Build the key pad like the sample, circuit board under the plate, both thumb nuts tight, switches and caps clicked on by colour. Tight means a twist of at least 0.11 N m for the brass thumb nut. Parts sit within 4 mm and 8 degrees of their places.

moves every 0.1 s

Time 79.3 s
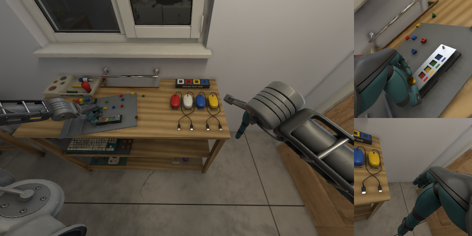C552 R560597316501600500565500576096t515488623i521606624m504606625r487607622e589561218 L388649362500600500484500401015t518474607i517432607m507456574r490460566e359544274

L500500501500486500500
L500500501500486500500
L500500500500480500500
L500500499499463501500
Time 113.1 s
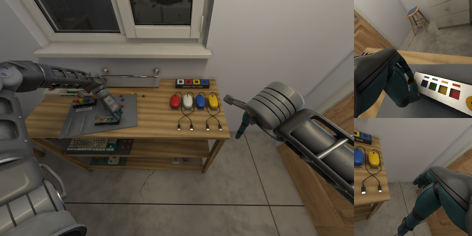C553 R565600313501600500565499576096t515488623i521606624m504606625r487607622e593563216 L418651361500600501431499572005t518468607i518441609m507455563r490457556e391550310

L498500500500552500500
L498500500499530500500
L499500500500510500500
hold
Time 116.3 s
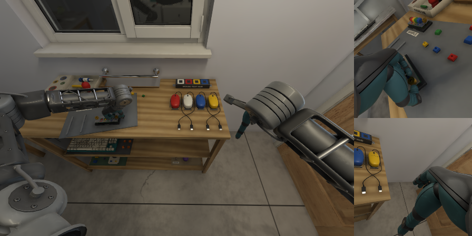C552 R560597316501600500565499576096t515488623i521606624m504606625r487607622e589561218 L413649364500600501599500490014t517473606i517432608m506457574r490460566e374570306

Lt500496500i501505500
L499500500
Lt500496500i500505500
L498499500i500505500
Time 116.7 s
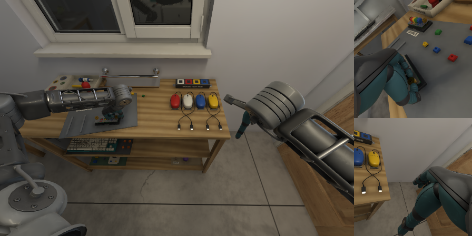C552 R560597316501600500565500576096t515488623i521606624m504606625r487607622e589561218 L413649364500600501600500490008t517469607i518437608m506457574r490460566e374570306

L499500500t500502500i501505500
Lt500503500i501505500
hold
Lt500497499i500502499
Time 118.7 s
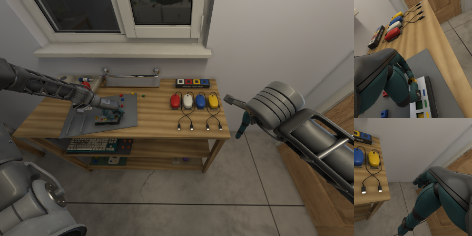C552 R560597316501600500565499576096t515488623i521606624m504606625r487607622e589561218 L414649365500600500402500482005t519468607i518441609m506455563r490457556e385534304

L500500500500562500500
L500500500500561500500
L499500500500561499500
L499500500501561499500e518524522
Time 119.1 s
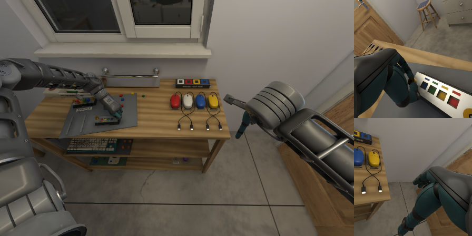C552 R560597316501600500565499576096t515488623i521606624m504606625r487607622e589561218 L414649364500600500415500553005t518468607i518441609m506455563r490457556e388546313

L498500500501561500500
L499500500500546500500
L499500500500523500500
L499500500500506500500
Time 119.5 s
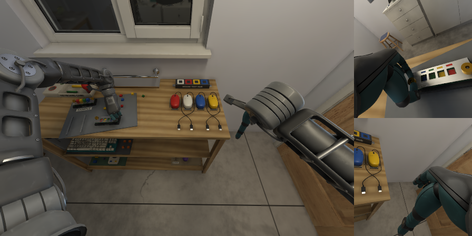C553 R565600313501600500565499576096t515488623i521606624m504606625r487607622e593563216 L418651361501600500463500593005t518468607i518441609m506455563r490457556e400552316

hold
hold
L499500501500488500500t499497498i501506497
L499500501500474500500t500499499i501502499
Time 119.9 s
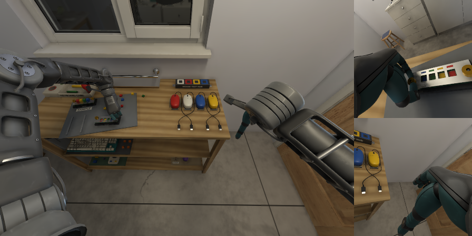C553 R565599313501600500565499576096t515488623i521606624m504606625r487607622e593563216 L418651361500600499454501589005t517468607i518440609m506455563r490457556e400552316

L500500501500459500500t500502500i500499500e479495486
L501501502500449501500t501504501i500497500
L501501502500443501500t501506501i499494500m500500501
L501500502500441500500t500505500i499492499m500501505r500502505
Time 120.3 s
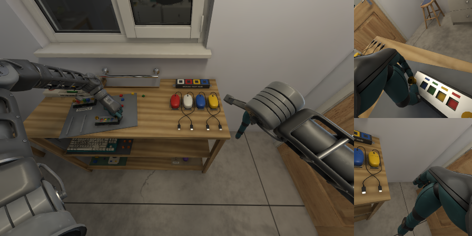C553 R565599313501600500565500576096t515488623i521606624m504606625r487607622e593563216 L418652362499600500408500539013t518473607i518435609m506455563r490457556e391548309

L500499501500441500500t500502499i499495499m500501506r500501505e490470478
L499500501500442500500i500498499m500500506r500501505
L498501501500442500500i500501500m500500506r500501505
L499501501500442500500i500501500m500500505r500501505
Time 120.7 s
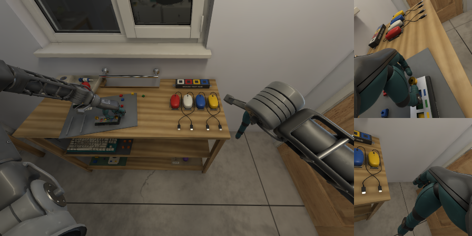C553 R565599313501600500565500576096t515488623i521606624m504606625r487607622e593563216 L418652362500600499408500460015t518474606i517432608m506456572r490460563e388537300

L499500501500442500500
L499500501500442501500
L498500500500442501500m500500501e467513471
L499501499500443501500
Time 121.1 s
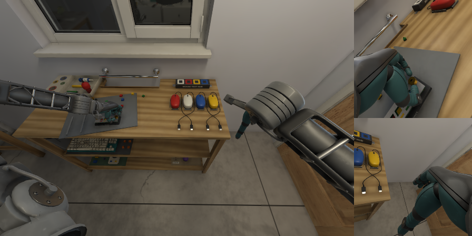C553 R565599313501600500565500576096t515488623i521606624m504606625r487607622e593563216 L417652362501600499466499406014t518474606i517432608m506456574r490460566e379535289

L500500500500443501500e476530490
L500500500500442501500
L499499501500442502500
L500499501500442502500
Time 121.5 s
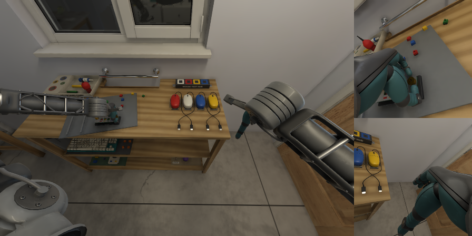C553 R565599313501600500565500576096t515488623i521606624m504606625r487607622e593563216 L417652361501600499534499406014t518474606i517432608m506456574r490460566e372547289

L499500501500442502500
L500500501500442501500
L500500501500442501500
L501500501500445501500
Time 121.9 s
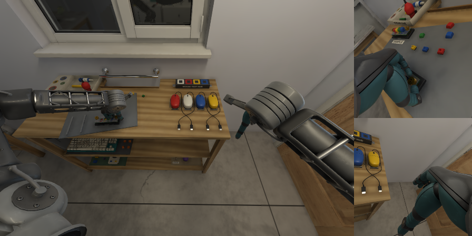C553 R565599313501600500565499576096t515488623i521606624m504606625r487607622e593563216 L417651361501600500595499468014t518474606i517432608m506456574r490460566e375564299

L501500501499463501500
L500500501
L498501501500497501500
hold
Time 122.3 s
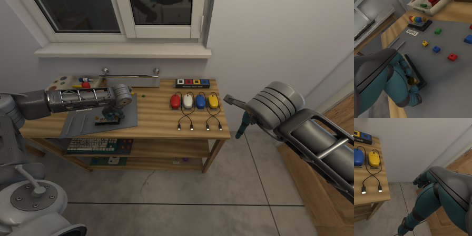C553 R565599313501600500565499576096t515488623i521606624m504606625r487607622e593563216 L417651361501600500600499490014t518474606i517432608m506456574r490460566e378572303

hold
Lt500495500i501505500
L499499500
Li501505500
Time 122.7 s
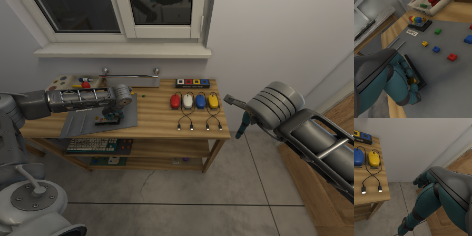C553 R565599313501600500565500576096t515488623i521606624m504606625r487607622e593563216 L417651361500600500600500490009t518470607i518437608m506456574r490460566e378572303

Lt500499500i501505500
Lt499503500i500505500
Li500505500
Lt500500499i500501499
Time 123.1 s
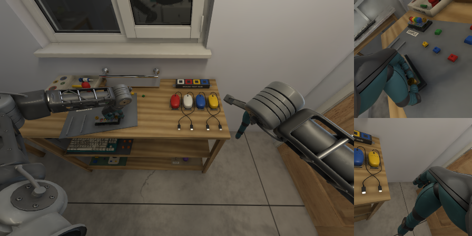C553 R565599313501600500565500576096t515488623i521606624m504606625r487607622e593563216 L416651361500600500600500490008t517472607i518441609m506456574r490460566e378572303

Lt501496499i501502498m500500499r500500499
Lt501493498i501504497m500500497r500500497
Lt500496499i500504498
Lt500496499i500505498m500500497r500500497
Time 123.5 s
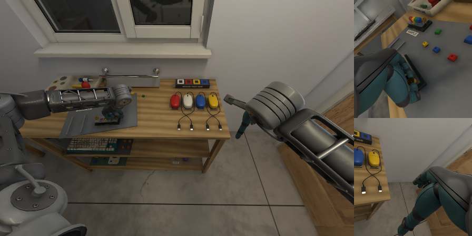C553 R565599313501600500565500576096t515488623i521606624m504606625r487607622e593563216 L417651361500600500600500490005t518469606i518441608m506456571r490460563e378572303

Lm500500497r500500497
Lt500497498i501506497m500500497
Lm500500497r500500497
Lt500497498m500500497
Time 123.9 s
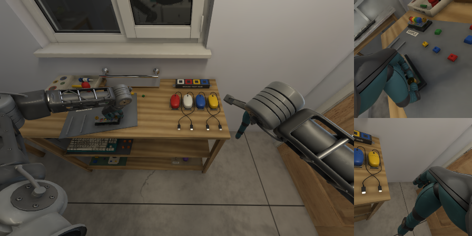C553 R565599313501600500565500576096t515488623i521606624m504606625r487607622e593563216 L417651361500600500600500490005t518468607i518441608m506456568r490460560e378572303

Lm500500497r500499497
L499500501500513500500i501507497m500500497
L499500501500536500500t500496498r500499498
L498500502500554500500m500499498r500499499
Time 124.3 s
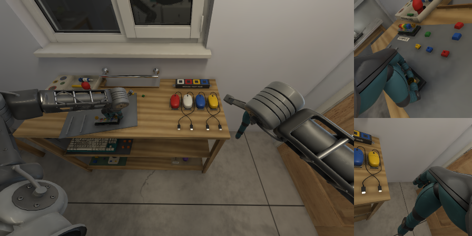C553 R565599313501600500565500576096t515488623i521606624m504606625r487607622e593563216 L417651361500600500592500461005t518468607i518441608m506456564r490458557e376568301

L498500502500559500500t500495497i502507496r500499499
L499500502500558500500t499495497m500499499r500499499
L499500502500557500500
L499500502500557499500
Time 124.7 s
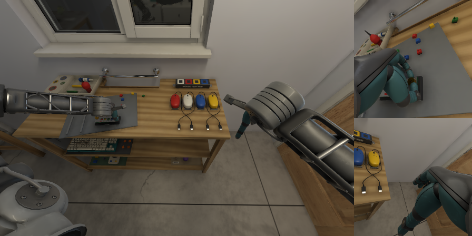C553 R565599313501600500565500576096t515488623i521606624m504606625r487607622e593563216 L417651362499600500537500407005t518468607i519441608m506455563r490457556e373549291

L499500503500557499500
L500500502500557499500
L500500502501557500500
L500499503501557500500
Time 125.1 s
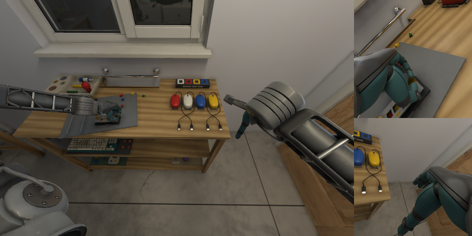C553 R565599313501600500565500576096t515488623i521606624m504606625r487607622e593563216 L417652362499600500461500408005t518468607i519441608m506455563r490457555e376538287

L500499503500557500500e536480529
L500499502500557499500
L501499500499557499500
L501499499500557500500
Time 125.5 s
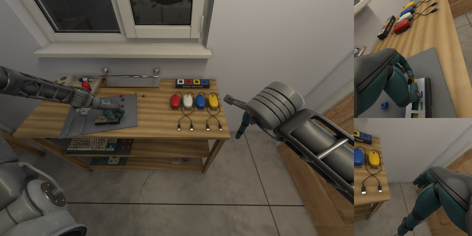C553 R565600313501600500565499576096t515488623i521606624m504606625r487607622e593563216 L418652362500600501407500463005t518468607i519441608m506455563r490457555e386535298

L501500499500557500500e513521525
L500500499500557500500
L500499499499556500500
L500499499499556500500
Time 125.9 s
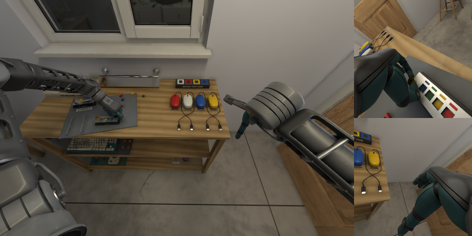C553 R565600313501600500565499576096t515488623i521606624m504606625r487607622e593563216 L418652362500600501405500530005t518468607i519441608m506455563r490457555e390545307

L499499499499556500500e517524521
L499499499500544500500
L500499500500524501500
hold
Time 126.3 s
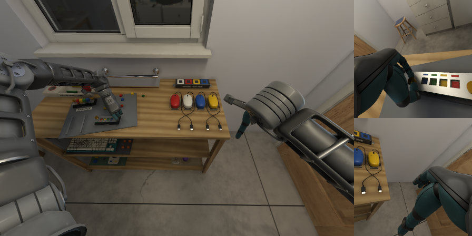C552 R560597316501600500565499576096t515488623i521606624m504606625r487607622e588561218 L414650365499600500439500579005t518468607i519441608m506455563r490457555e391549316

hold
hold
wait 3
L501498500
hold
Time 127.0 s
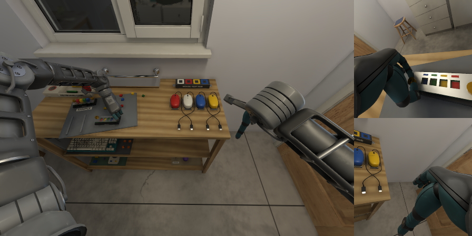C552 R560597316501600500565500576096t515488623i521606624m504606625r487607622e589561218 L414650364499600500438500579005t518468607i519441608m506455563r490457555e392549317

hold
hold
L500499501500488500500t499498498i500504498
L500499502500475500500t501500500i500501500
L500499501500459500500t500502500i500498500
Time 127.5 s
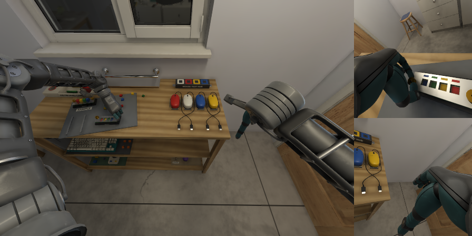C552 R561597316501600500565499576096t515488623i521606624m504606625r487607622e588561218 L414649365499600500431500572005t518468607i519440609m506455563r490457555e389548315

L501499502500448500500t500505501i500496499
L501500501500441500500t499508501i499492499m500501503r500501503e488471478
L499500501500440500500m500501507r500501505
L498501501500440500500t500501499i499497500m500502507r500501505
